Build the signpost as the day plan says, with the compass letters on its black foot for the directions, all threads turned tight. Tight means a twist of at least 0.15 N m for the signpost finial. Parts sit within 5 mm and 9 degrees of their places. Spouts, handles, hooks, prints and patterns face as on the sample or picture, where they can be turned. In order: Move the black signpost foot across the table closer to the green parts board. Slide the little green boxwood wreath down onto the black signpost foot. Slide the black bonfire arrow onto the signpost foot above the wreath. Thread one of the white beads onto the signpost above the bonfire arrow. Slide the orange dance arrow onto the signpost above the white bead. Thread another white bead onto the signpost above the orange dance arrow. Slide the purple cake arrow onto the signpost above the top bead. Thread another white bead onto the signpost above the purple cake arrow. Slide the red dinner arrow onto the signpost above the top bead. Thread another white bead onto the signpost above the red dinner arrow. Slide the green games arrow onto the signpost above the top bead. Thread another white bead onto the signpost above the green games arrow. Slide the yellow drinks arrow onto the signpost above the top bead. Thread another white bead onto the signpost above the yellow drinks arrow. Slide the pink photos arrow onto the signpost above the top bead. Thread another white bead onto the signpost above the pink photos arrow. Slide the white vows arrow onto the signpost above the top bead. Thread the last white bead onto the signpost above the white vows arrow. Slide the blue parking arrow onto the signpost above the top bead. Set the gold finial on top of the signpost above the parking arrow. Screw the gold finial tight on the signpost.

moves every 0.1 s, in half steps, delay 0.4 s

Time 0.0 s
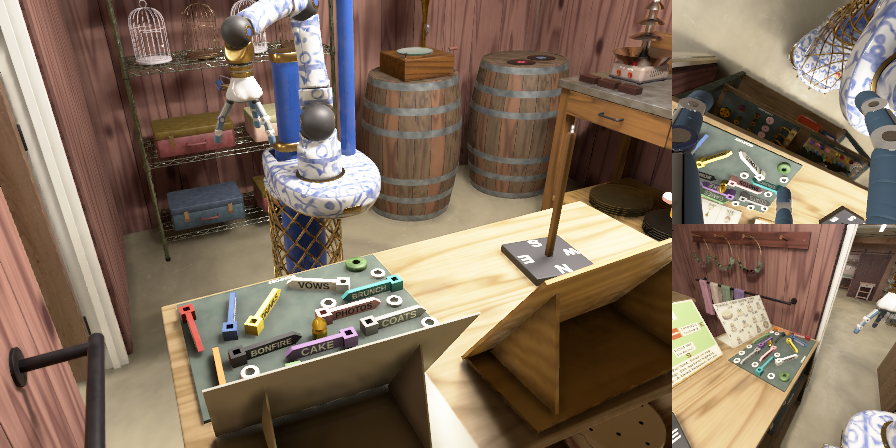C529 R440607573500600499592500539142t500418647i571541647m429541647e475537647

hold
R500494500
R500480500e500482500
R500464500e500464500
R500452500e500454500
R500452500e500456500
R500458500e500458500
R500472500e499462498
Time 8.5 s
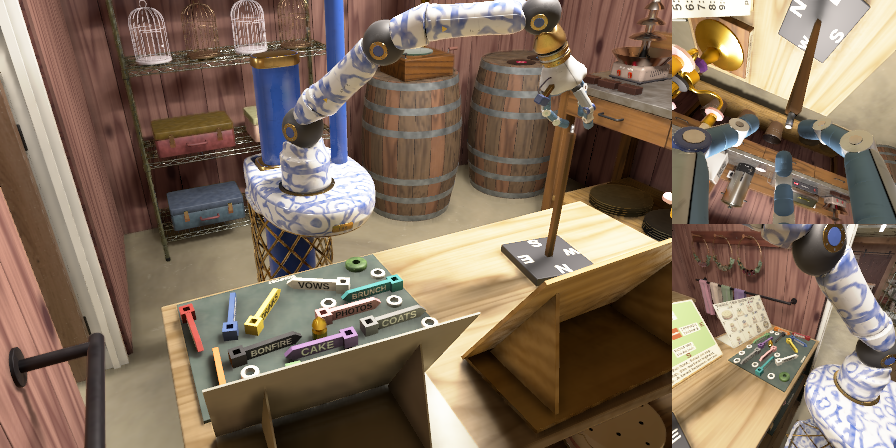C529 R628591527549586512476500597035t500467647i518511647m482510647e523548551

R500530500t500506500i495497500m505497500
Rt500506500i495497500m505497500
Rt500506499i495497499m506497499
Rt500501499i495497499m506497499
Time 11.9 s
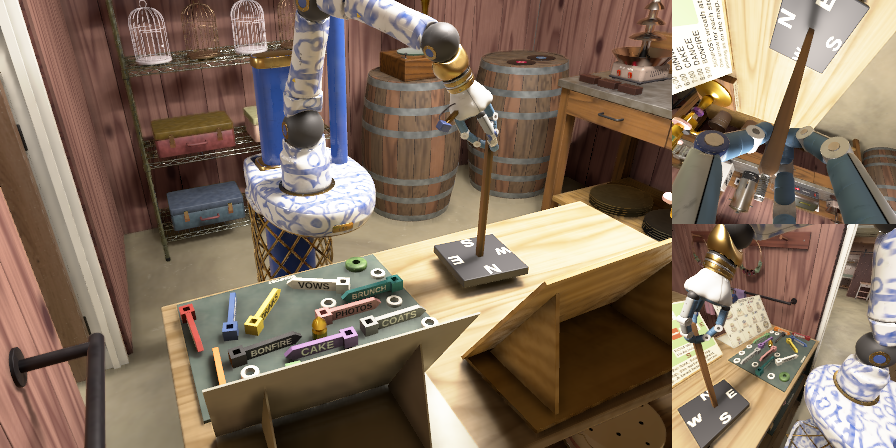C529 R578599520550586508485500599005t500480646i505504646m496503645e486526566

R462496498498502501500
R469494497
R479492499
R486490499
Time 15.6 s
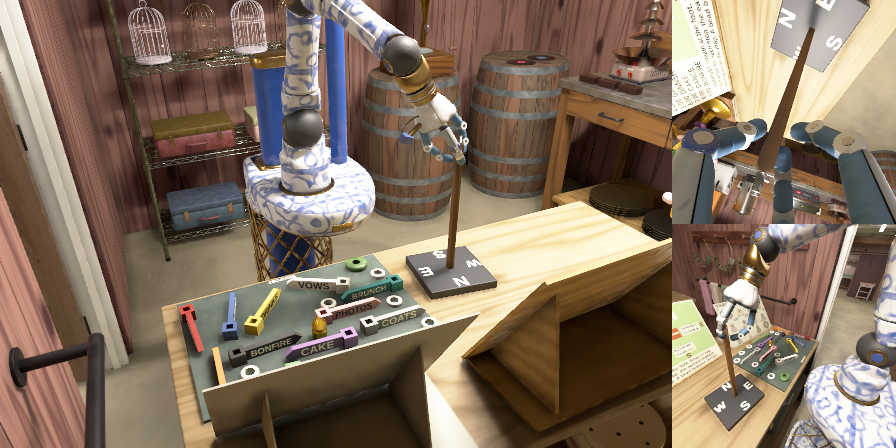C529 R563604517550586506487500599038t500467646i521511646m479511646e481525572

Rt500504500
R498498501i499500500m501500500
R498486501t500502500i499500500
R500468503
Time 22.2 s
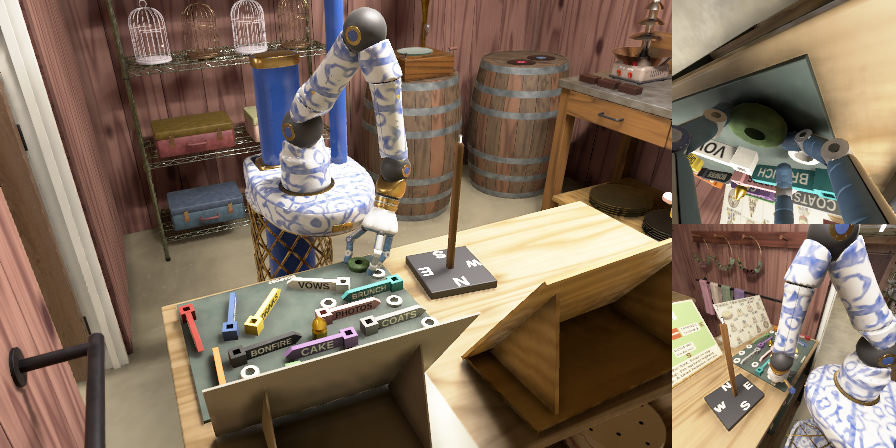C529 R515678519472588462586505449055t500440646i502505644m465521647e514543548

R500444500500504497500
R502420499501526486500
R504404499504550476500
R507398496506566469500
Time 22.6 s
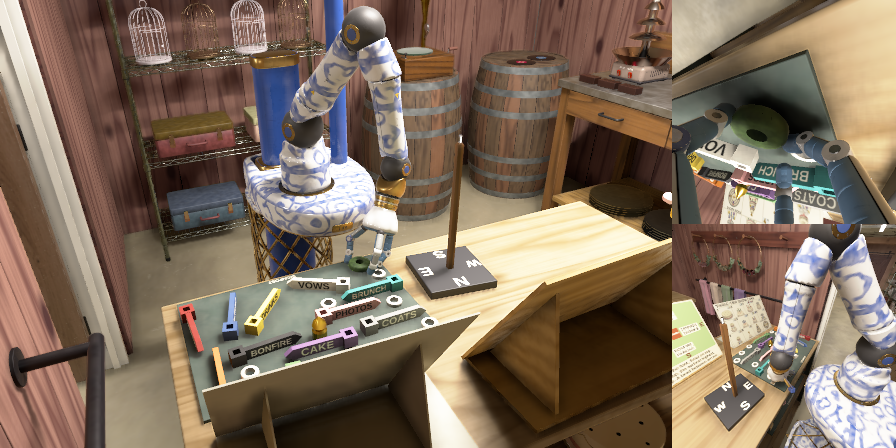C529 R515675519473588462586505449055t500441646i500506643m465521647e511541550

R513396494507574468500
R519398495510576471500
R522400495511576475500
R523402494512578480500
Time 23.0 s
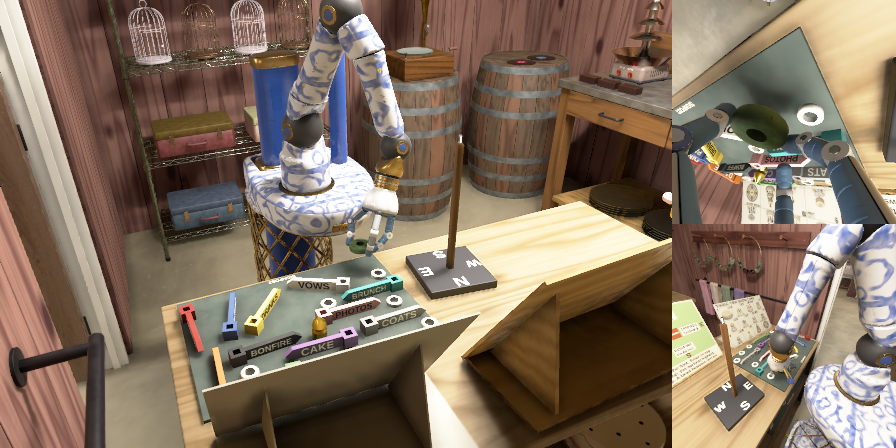C529 R516658519475592469572496431055t500441647i500506643m465521647e494529561

R526400494513580481500
R531402493514580486500
R533402493517580489500
R538404492519580495500
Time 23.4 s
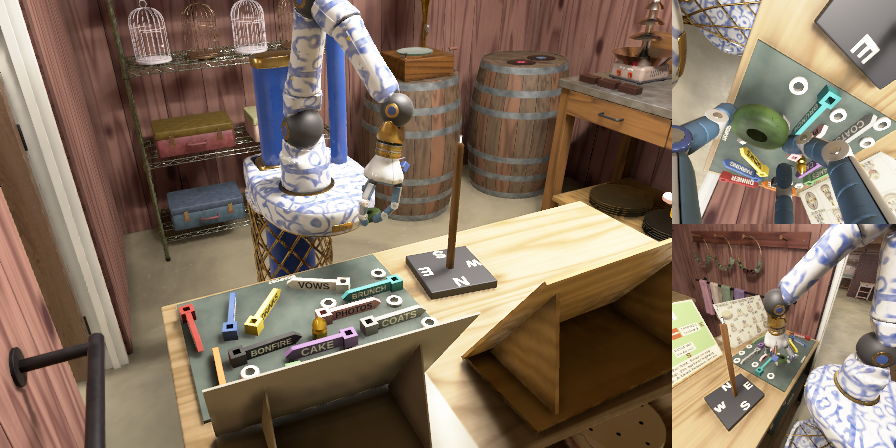C529 R520637518482597487525491404055t500441647i500506643m465520647e484525570

R541408490520580499500
R545412489521580503500
R549414491522578505500
R555418491523578509500
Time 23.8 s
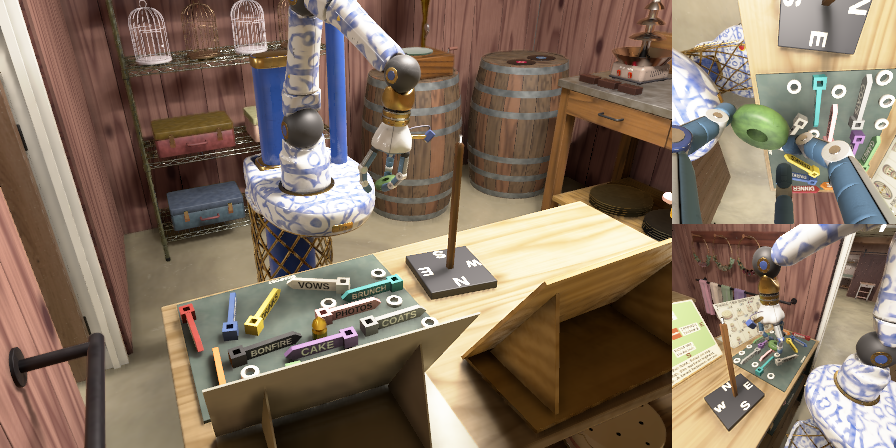C529 R526617518490599506469502405055t500441647i500507643m465520647e483525570

R564422489526578512500
R572434487527576517500
R578448488527572520500
R570470491522560518500
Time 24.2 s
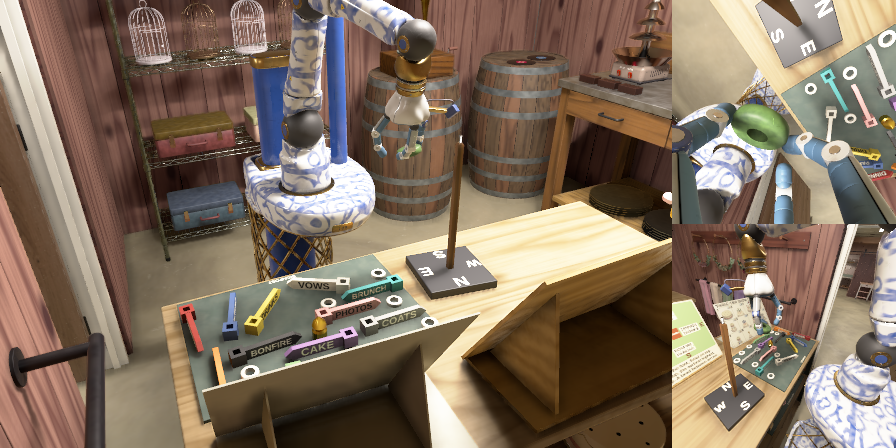C529 R536598517497597524424513437055t500441647i500507643m465520647e488528562

R556490493519544513500
R530500496511524507500
R512502498
hold
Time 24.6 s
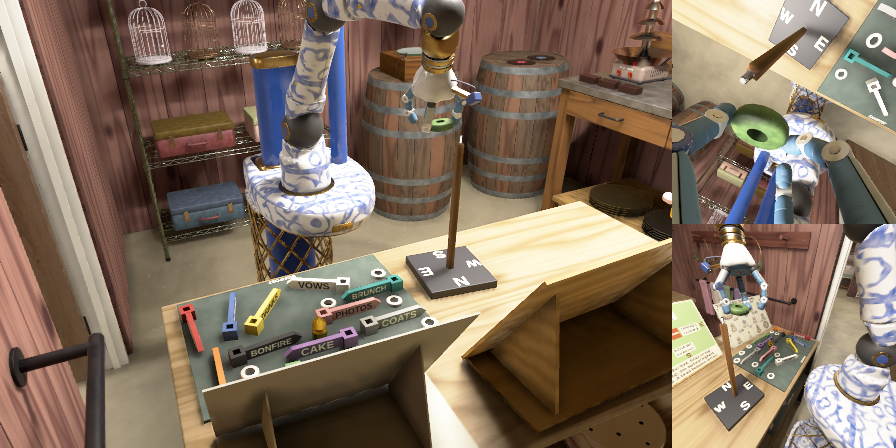C529 R551585515503591542402510486055t500441647i500507643m465520647e498535550

R500500500
R500504497
R500520497
R502538499
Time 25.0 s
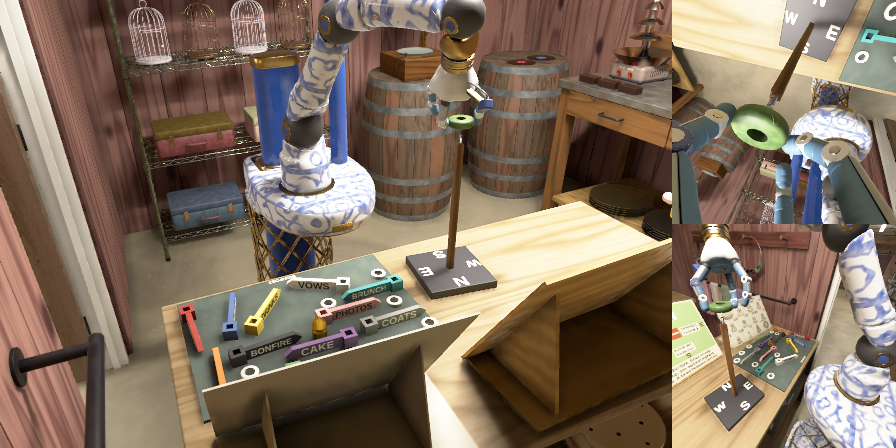C529 R557584515506588547400506501055t500441647i500507643m465520647e501538547

R502542499
R500538500
R498530501
R500526500
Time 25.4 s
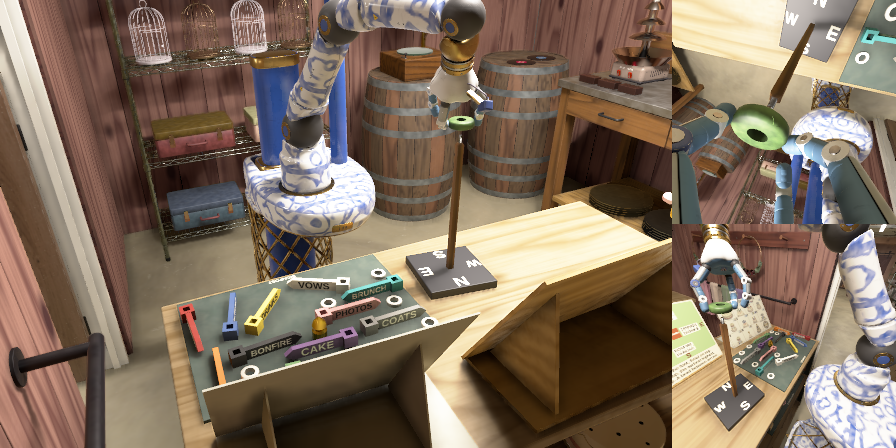C529 R557587514506588547400506501055t500441647i500507643m465520647e501538546

R500524500
R500528500
R500542500
R500562500
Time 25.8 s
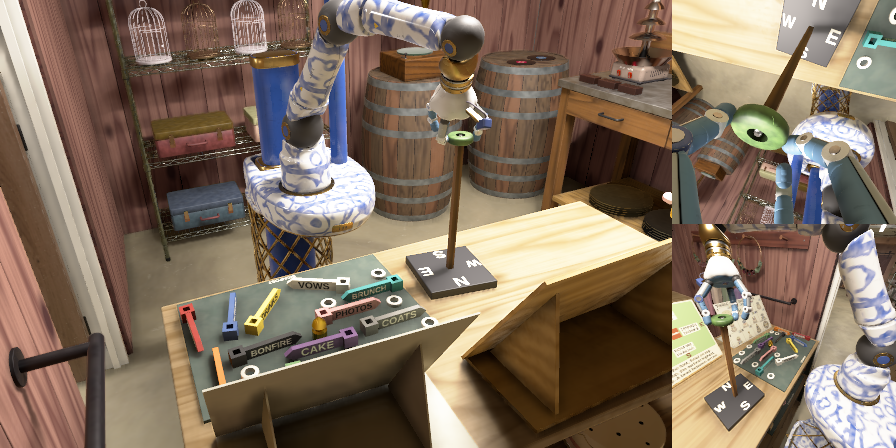C529 R557595514506588547400506501055t500441647i500507643m465520647e501538546

R500580500
R499590498
R499592498
R500592500e507518476
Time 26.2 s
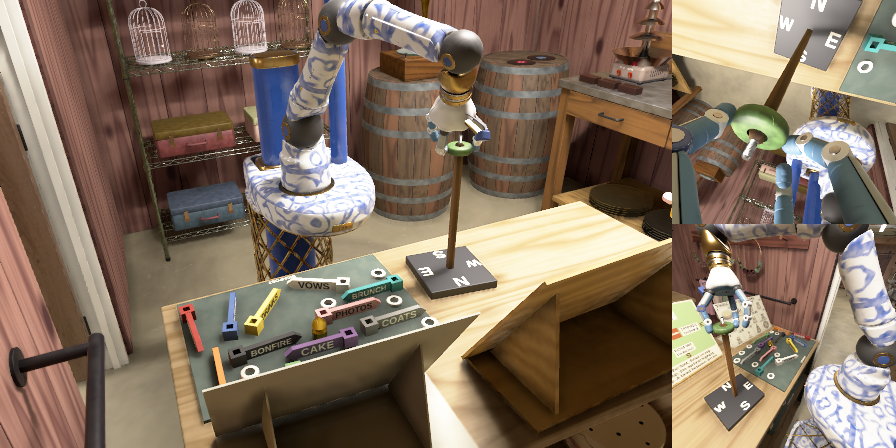C529 R557602514506588547400506501055t500441647i500507643m465520647e501538546

R500590500
R500592500
R500592500
R500592500
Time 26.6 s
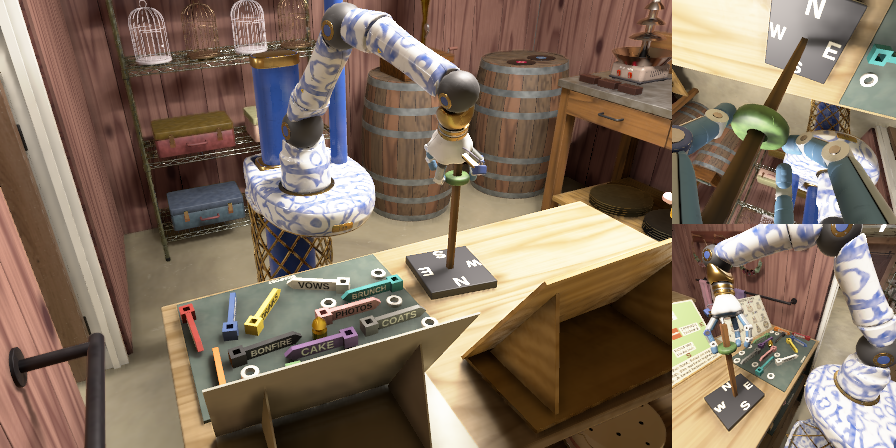C529 R557621514506588547400506501055t500441647i500507643m465520647e503541542

R498592501
R500592500
R500594500
R500590500
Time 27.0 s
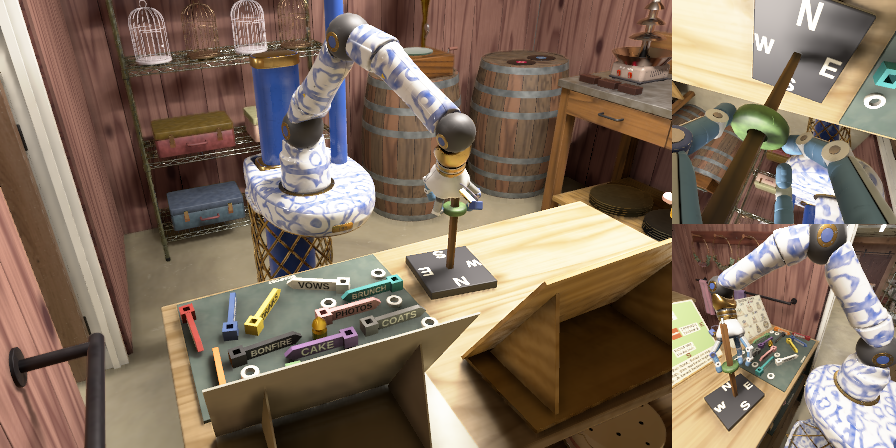C529 R557640514506588547400506501055t500441647i500507643m465520647e507547536

R500576500
R499562498
R499544498
R498528501
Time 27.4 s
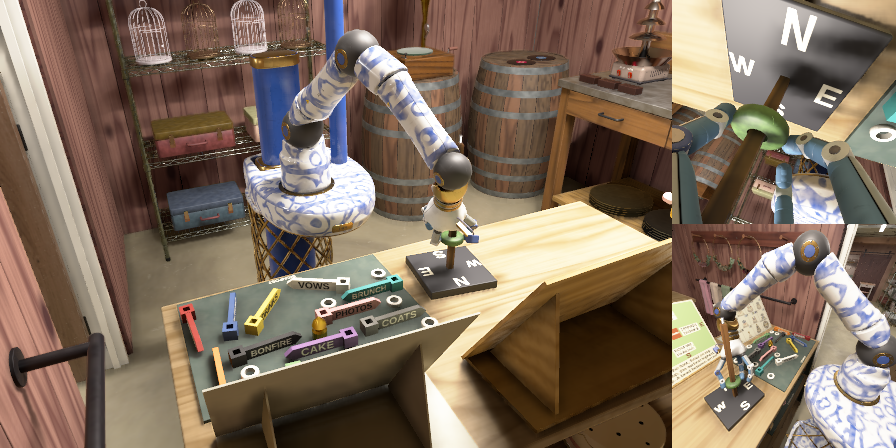C529 R558660514506588547400506501055t500441647i500507643m465520647e511556530

R498512501
R500502500
hold
hold
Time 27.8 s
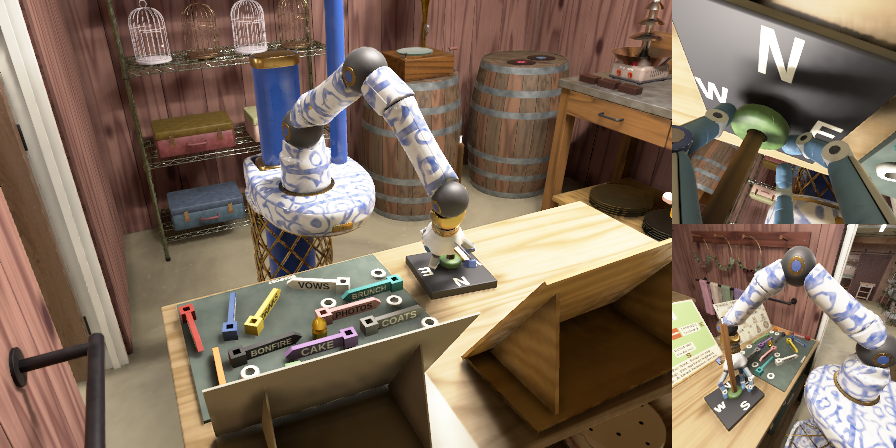C529 R558672514506588547400506501055t500441647i500507643m465520647e513561527

Rt500494500i502501502m501499500
Ri503502502
Rt500493499i503502502
Rt500495500
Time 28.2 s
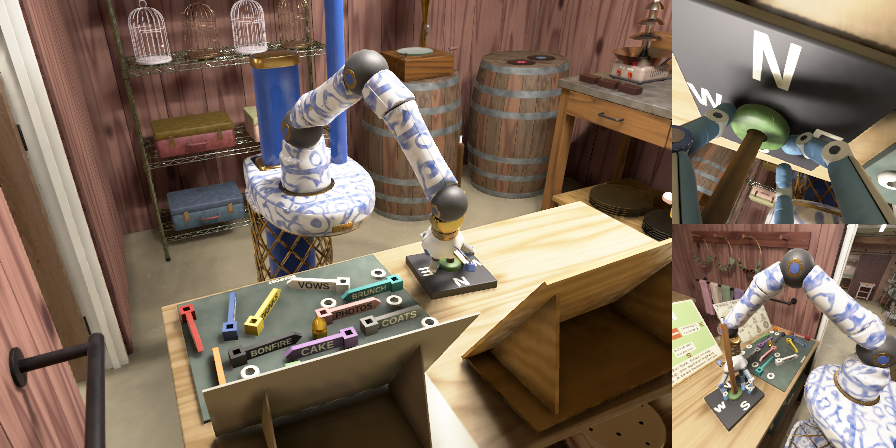C529 R558673514506588547400506501055t500441647i500507643m465520647e514561527

Rt500497500i502498501
Ri502496500
Rt500498500i502496500
Ri501496500
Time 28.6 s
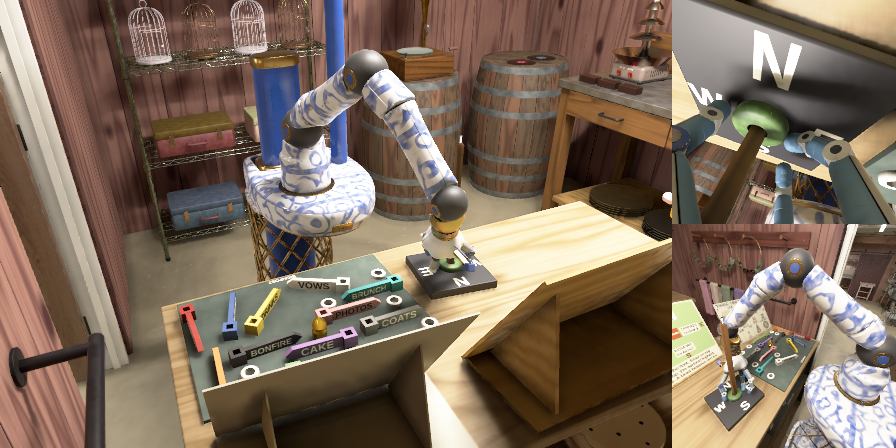C529 R558673514506588547400506501061t500433647i502508645m465520647e514561527

R500500500i502495500
Rt500498500i502494499
Ri501494499
Rt500498500i501494499
R502498496t500494500
R503484482
R499468462
R484454443500490500500i498494497
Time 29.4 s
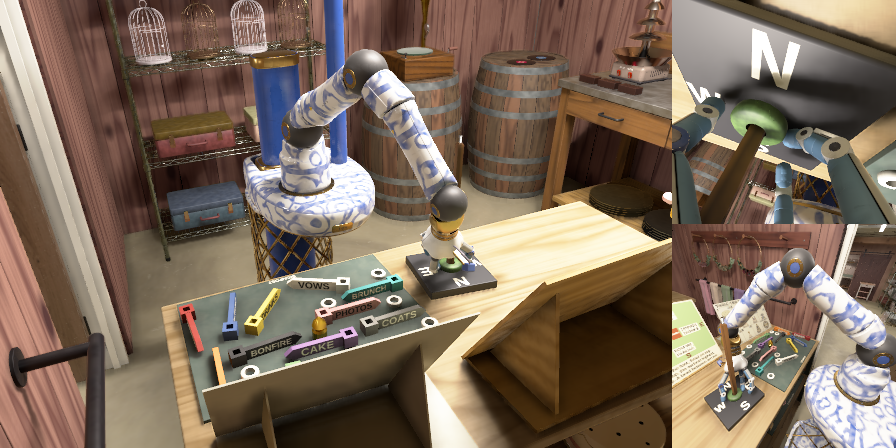C529 R557673514506588547400506501063t500429647i505504645m465520647e513561527

R462450432498478501500i497499498
R436460431496462501500i499503500
R415472438496450501500i500504501
R402478444494442499500
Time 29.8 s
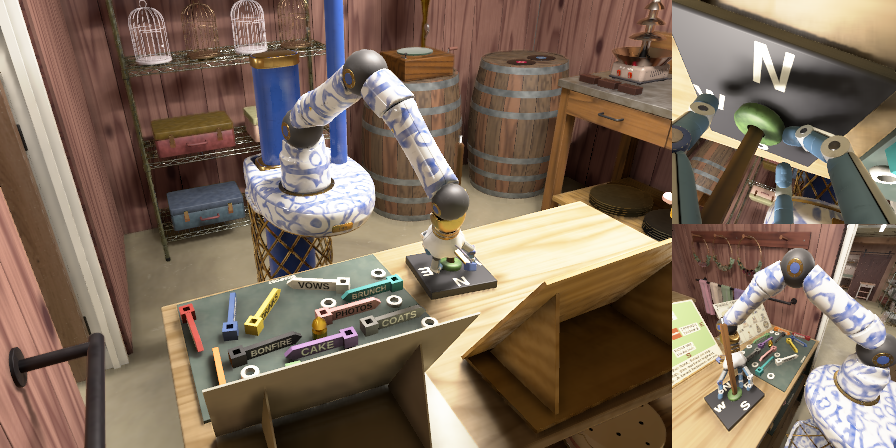C529 R557669509506588547400506501066t500423647i506500645m465520647e512561526

R401482446494442499500i501502501e467488491
R397486447494440499500e462486492
R396490449494440499500
R397492450493440498500
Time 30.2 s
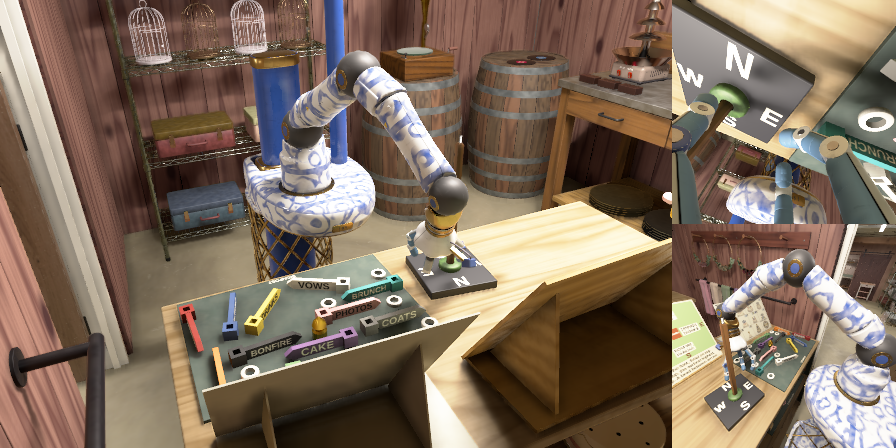C529 R543661495493590544404506472065t500423647i504502644m465520647e508561524

R398492452495440497500
R397496450495440497500
R396498449495442497500
R396500449496442495500
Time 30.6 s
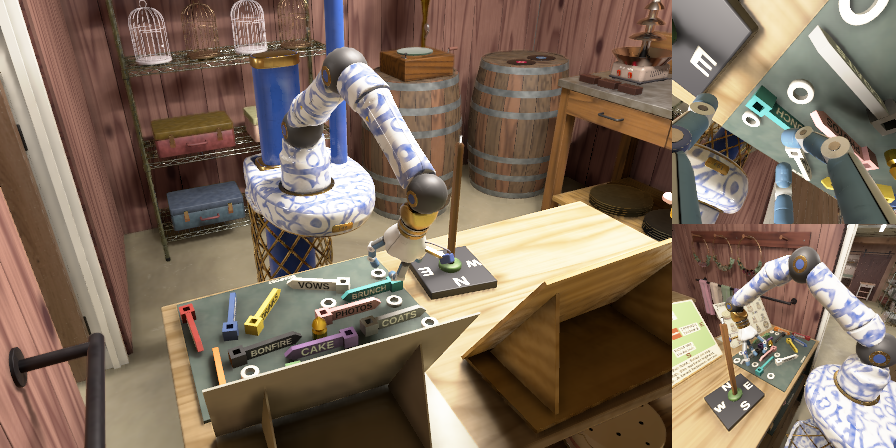C529 R521659483478592533425505435066t500423647i505503645m465520647e500557522

R396500449496442495500
R396504449496440495500
R398506449498440494500
R399510446498442494500e434500492
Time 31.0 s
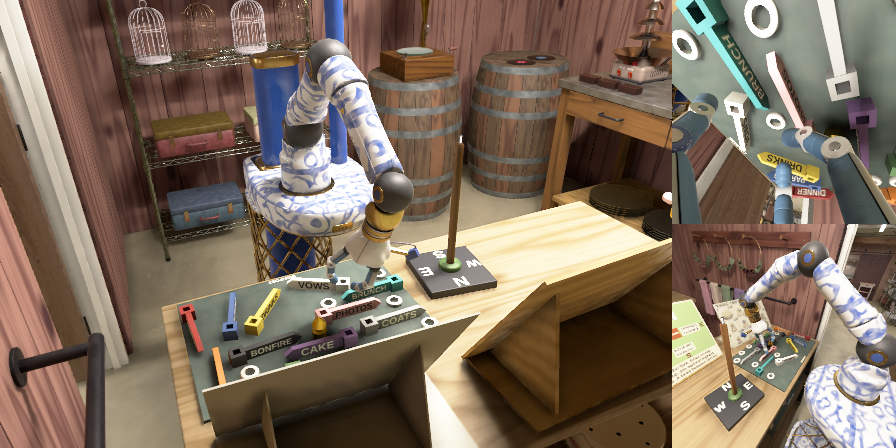C529 R499658472470594518458504409066t500423647i505503645m465520647e491553523

R400512442498442494500
R402516438501440494500
R408520439501442494500
R425520447499454496500
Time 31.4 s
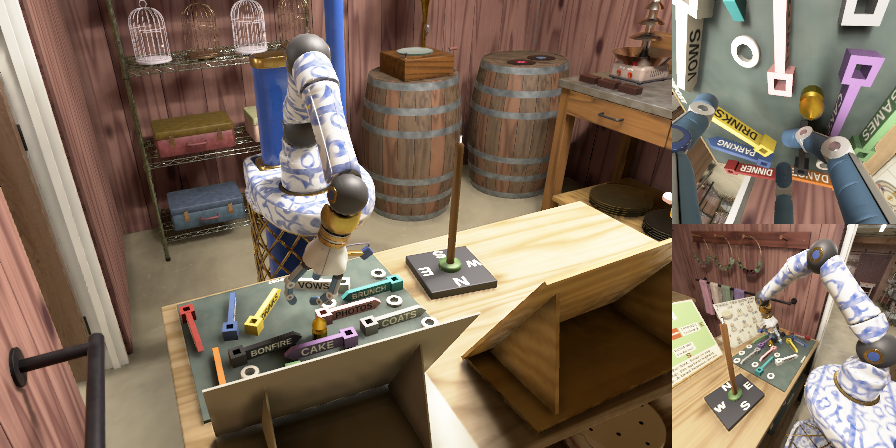C529 R478659461470595503500503400066t500423647i505503645m465520647e478552522

R447516461499466496500
R474510478499482498500
hold
hold
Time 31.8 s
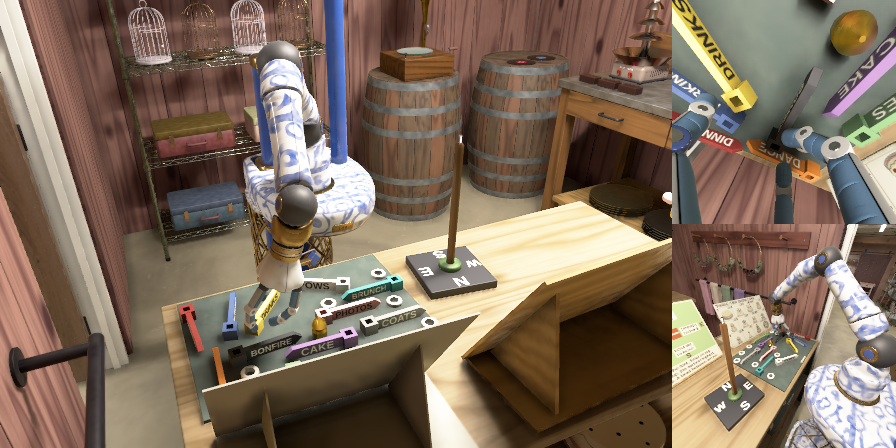C529 R458663447475596491540502408066t500423647i505503645m465520647e465556519

R501498502500500500500
hold
hold
Rt500510500i510505501
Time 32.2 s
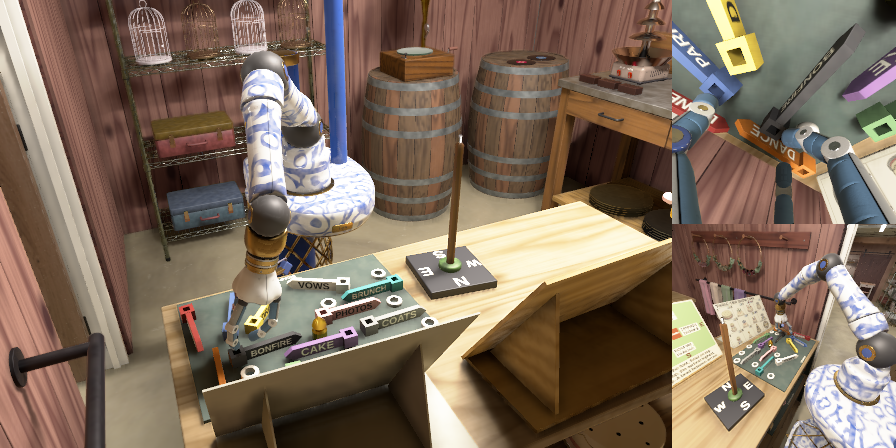C529 R454664443477597488550501413066t500423647i505503645m465520647e462558518

Rt500530503i509505500
Rt500535502i509505500
Rt500533499i511507501
Rt500526497i510506501
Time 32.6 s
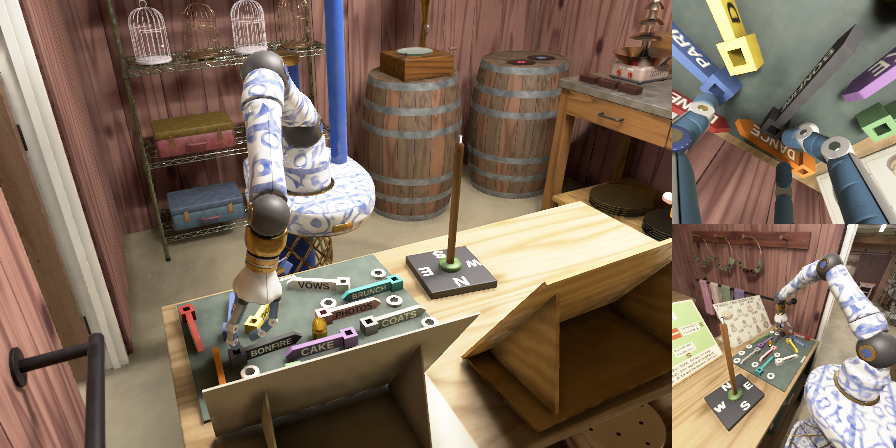C529 R454664443477597488550501414066t500425647i507504645m465520647e462558518

Ri507504501
hold
hold
hold
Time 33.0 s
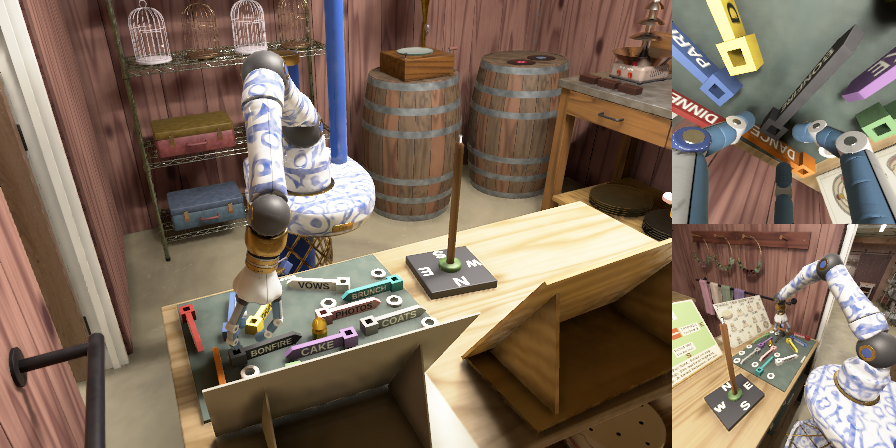C529 R454664443477597488550501414048t500467648i520511646m465520647e462558518

R500528500
R500552500
R502554499
R501538502
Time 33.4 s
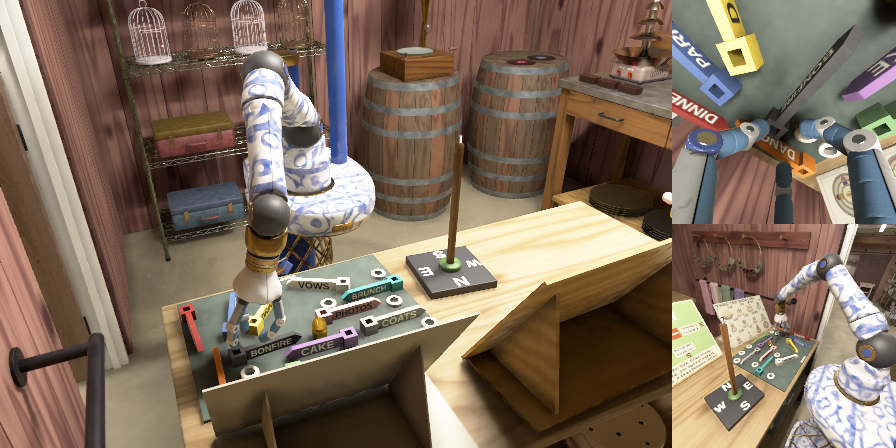C529 R454664443477597488550501413045t500475647i522513646m465520647e462558518

R500520503
R500506500
hold
hold
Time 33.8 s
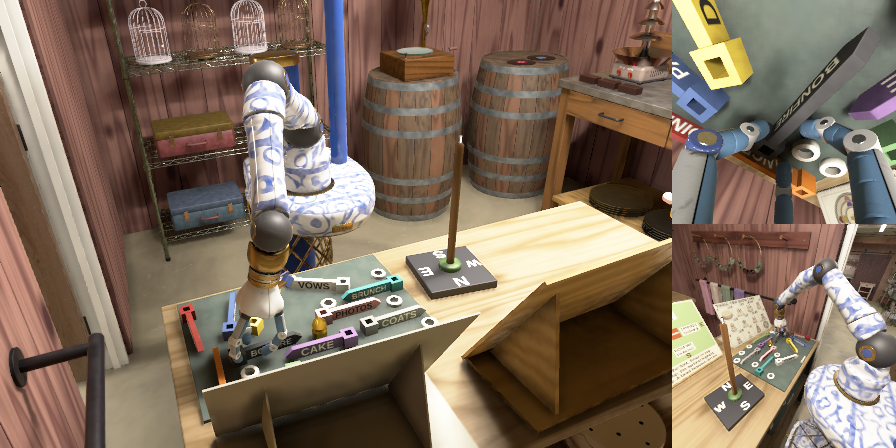C529 R454674443477597488550501413045t500475646i522513646m465520647e462563514

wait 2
Rt500505501i496498501m505497500
hold
Rt500505501m505497500
Rt500505501i496498500m505497500
Rt500505501i495497500m505497500
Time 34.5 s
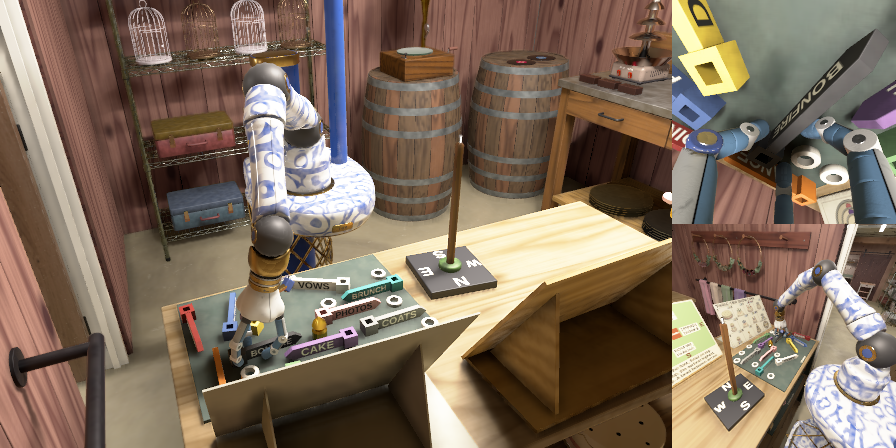C529 R454675443477597488550501413045t500475647i522513646m465520647e462563514

Rt500506500m504498500
Rt500508499i495497499m504498500
Rt500509498i494496498m505497500
Rt500511496i494494497m506496499
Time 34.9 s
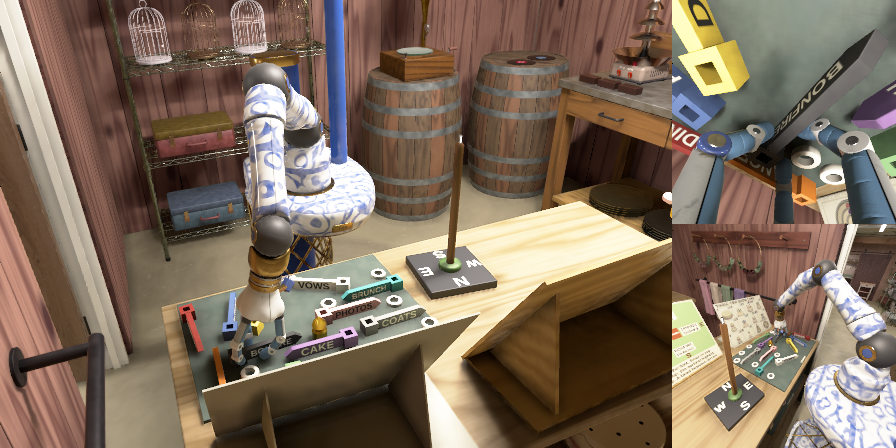C529 R454675443477597488550501413032t500482648i518511647m472516647e462563514

Rt500513494i494492496m506495498
Rt500515492i495490496m506493497
Rm505491497
R500496500m505490497
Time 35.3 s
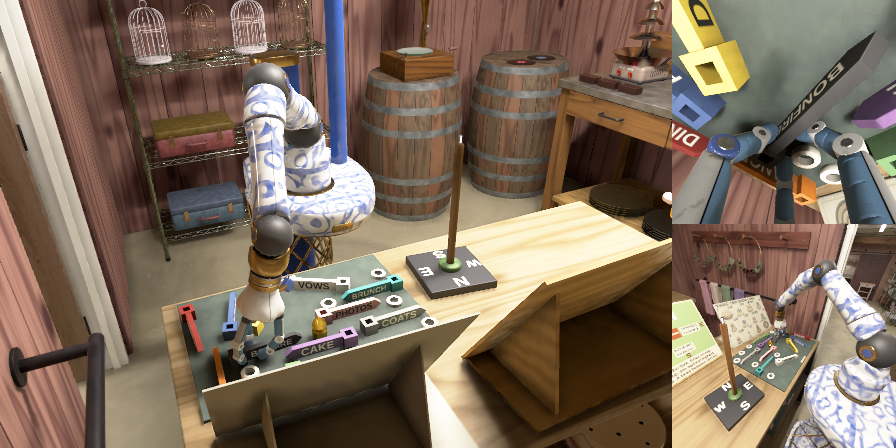C529 R454675443477597488550501413026t500486649i514511648m474516648e462563514

R500474500
R501448502500498500500
R505420506500492500500
R513402513500484500500
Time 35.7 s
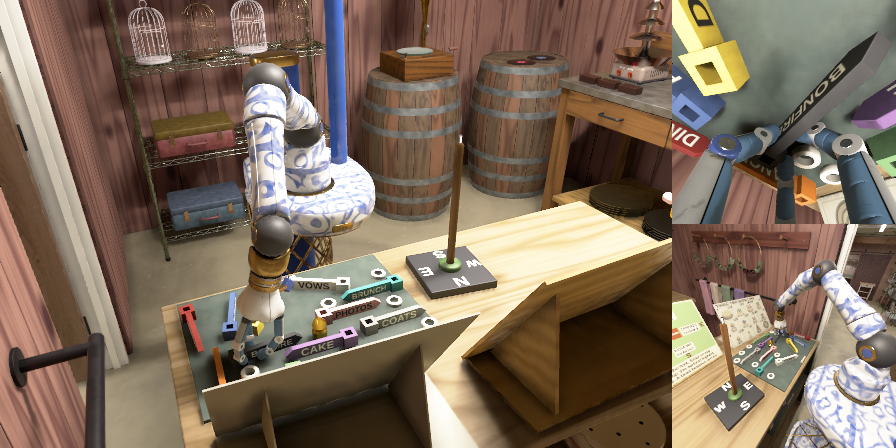C529 R454675443477597488550501413025t500487648i514511647m475517647e462563514

R525392518500478500500e493438555
R536396525500476500500
R544400531502474499500
R552404538502474499500
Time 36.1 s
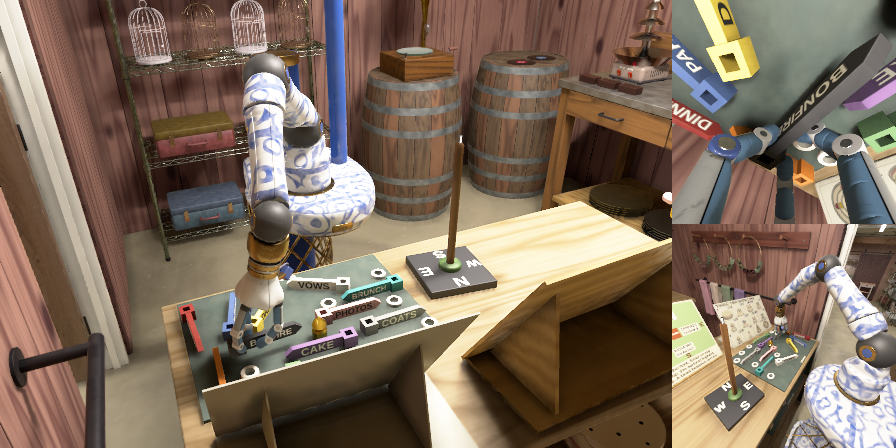C529 R455662444478597487554501416025t500487648i514511647m475516647e462554520

R557410541502474499500
R561412543503474500500
R564418546503474500500
R568422548500472500500
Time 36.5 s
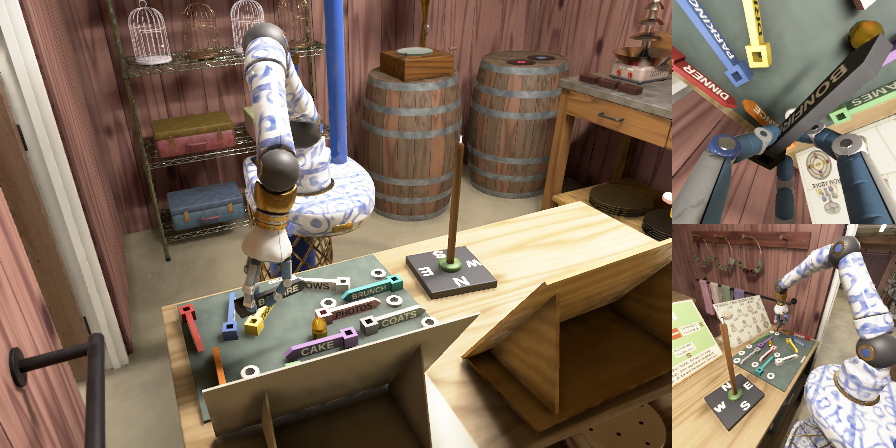C529 R462641450480596482568500427025t500487648i514511647m475516647e463542533

R573426551500472500500
R575430553502474499500
R577434553502474499500
R579436554502474499500
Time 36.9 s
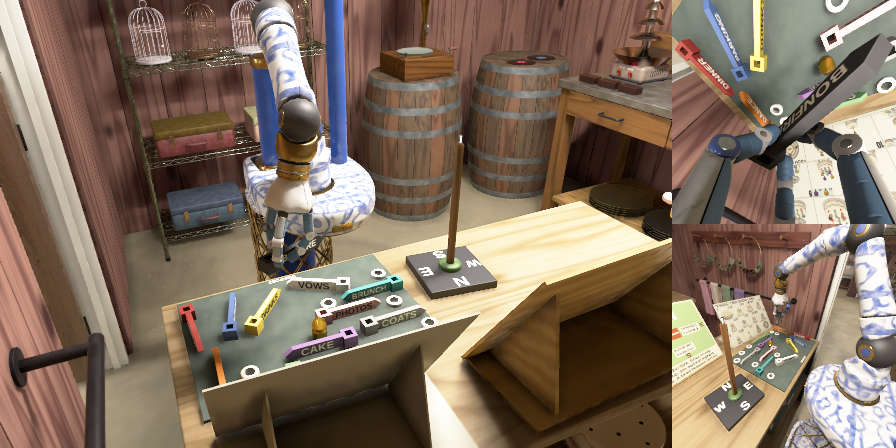C529 R475623459483596479580501441025t500487648i514511647m475516647e467533547

R581440558503472500500
R582444559503472500500
R584448558502474499500
R585450559502474499500
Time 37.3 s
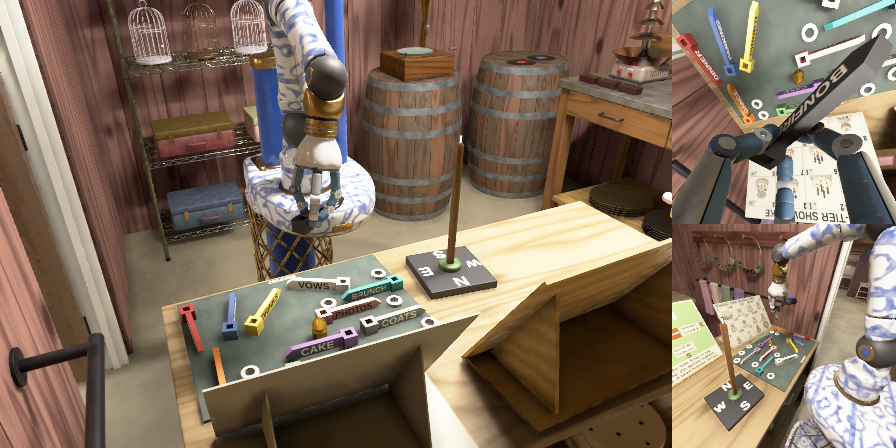C529 R490609470487596476590501457025t500487648i514511647m475516647e472527560

R586454561502474499500
R588460560502472499500
R589464561502472499500
R589466561502474499500
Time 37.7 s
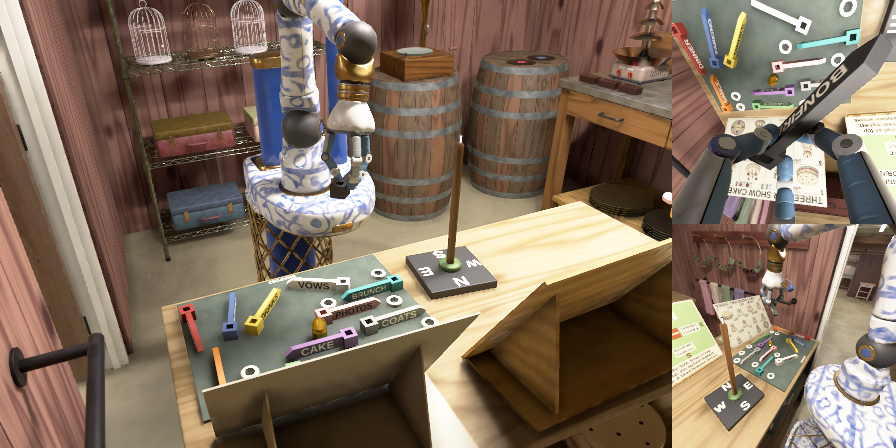C529 R507598483492596474597502475025t500487648i514511647m475516647e477525571

R589470564502474499500
R590474566500474500500
R592480564500474500500
R592484564502472499500
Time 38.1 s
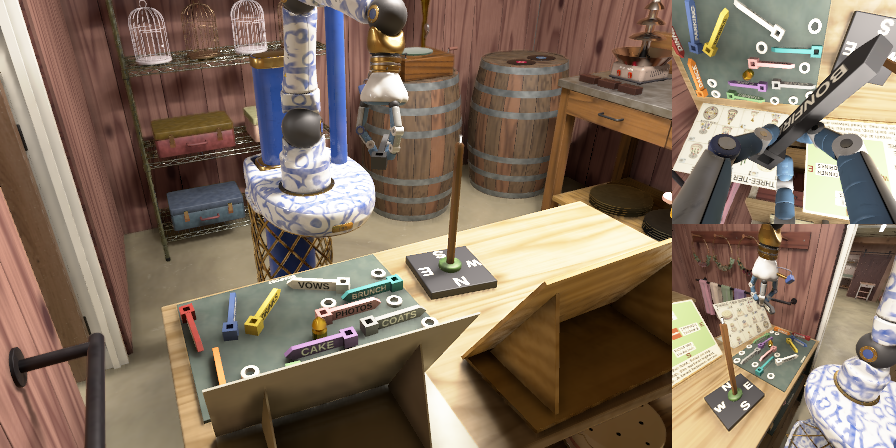C529 R525590496497596473600502495025t500487648i514511647m475516647e479524577

R591490563502472499500
R586494561502474499500
R572496550502480499500e511506463
R552500535502486499500
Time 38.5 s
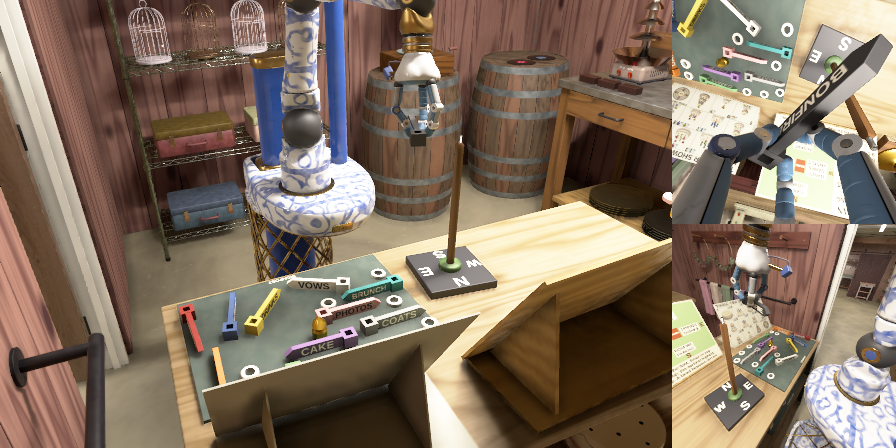C529 R544585509501596473599502514025t500487648i514511647m475516647e481524577

R527500517
hold
hold
R497500500500498500500
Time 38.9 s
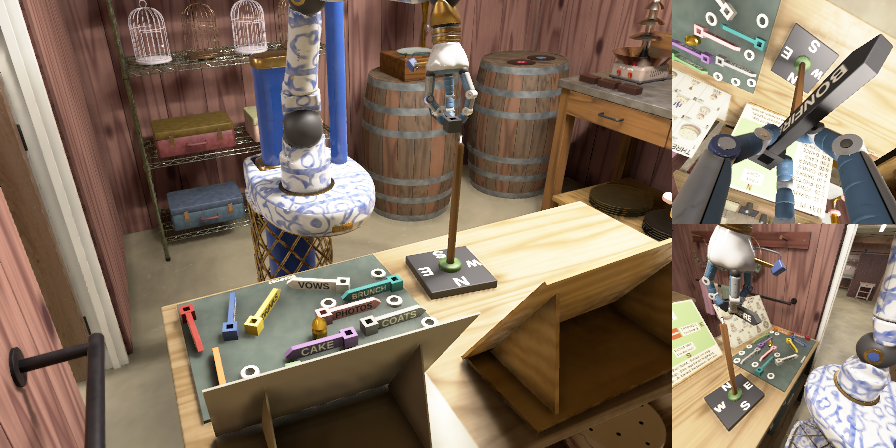C529 R561583521506596474595502530025t500487648i514511647m475516647e483525570

hold
R500500500
R500504500
R499520498500498500500
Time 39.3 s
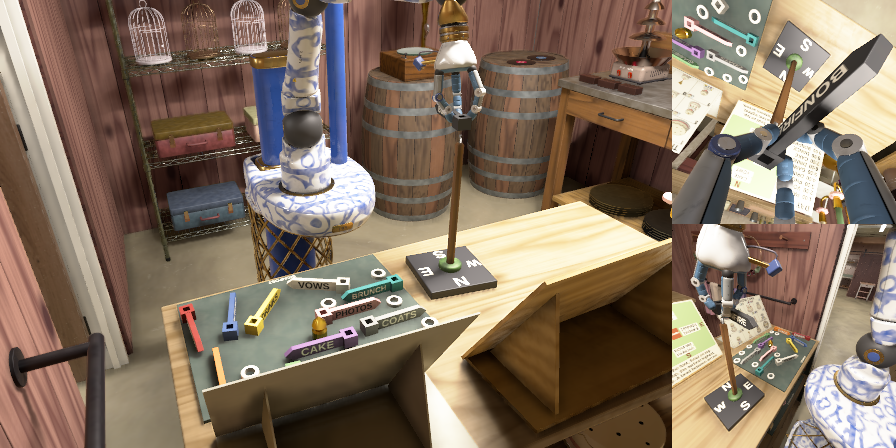C529 R563583523507597475595502531025t500487648i514511647m475516647e484525570

R499536498500496500500
R499540498
R500532500
R500526500
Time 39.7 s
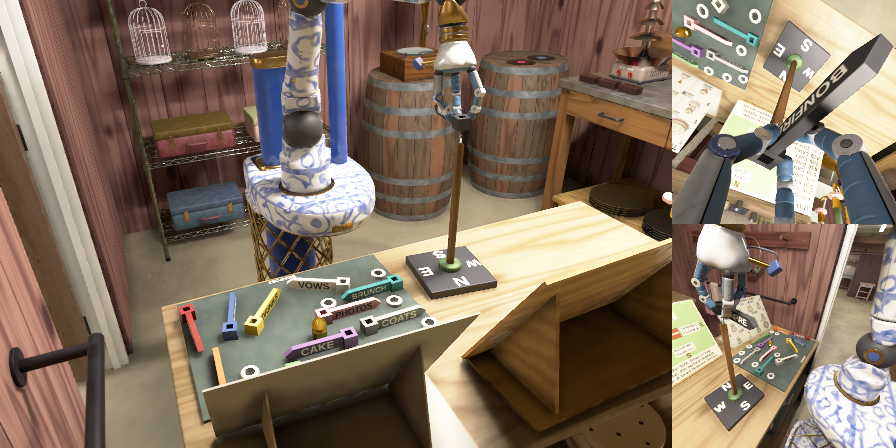C529 R563584523507596475595502532025t500487648i514511647m475516647e483525570

R500526500
R500530500
R500538500
R500558500
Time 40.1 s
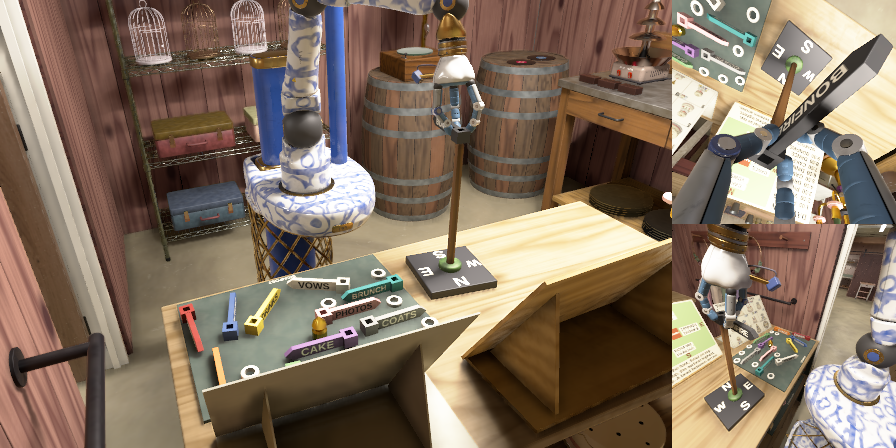C529 R563592523507596475594502534025t500487648i514511647m475516647e483525570

R500580500
R500592500
R500594500
R498596501
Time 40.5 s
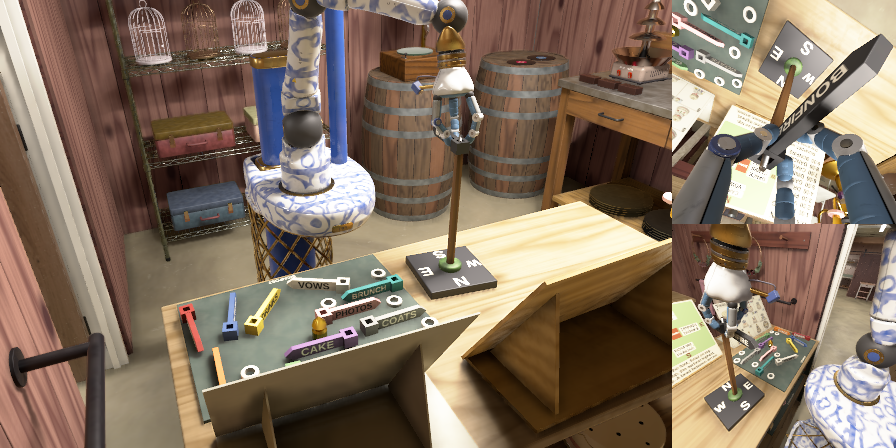C529 R563599523507596475594502534025t500487648i514511647m475516647e484526568

R498596501
R500594500
R500594500
R500594500e530528452
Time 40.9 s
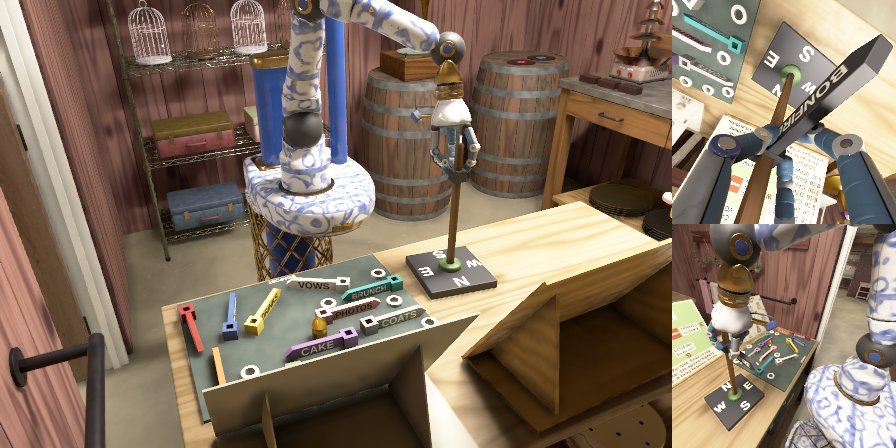C529 R563618522507597475594502534025t500487648i514511647m475516647e487528560

R500594500
R500594500
R498592501
R500582500
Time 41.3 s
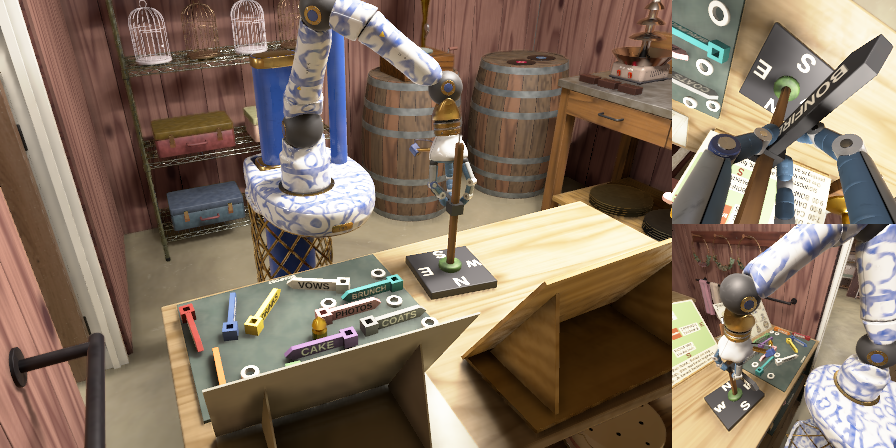C529 R563639522507597475594502534025t500487648i514511647m475516647e493533551

R500566500
R498546501
R498528501
R500512500
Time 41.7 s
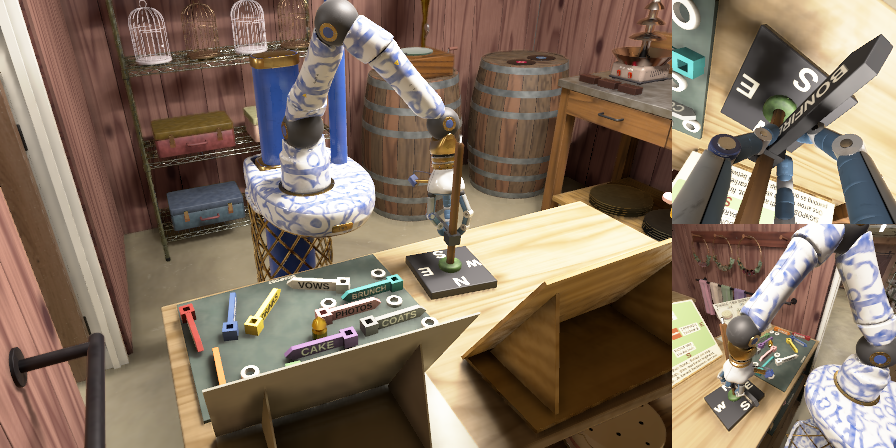C529 R563658523507597475594501534025t500487648i514511647m475516647e503541543

R500504500
hold
hold
Rt500507497i499495499m502495499
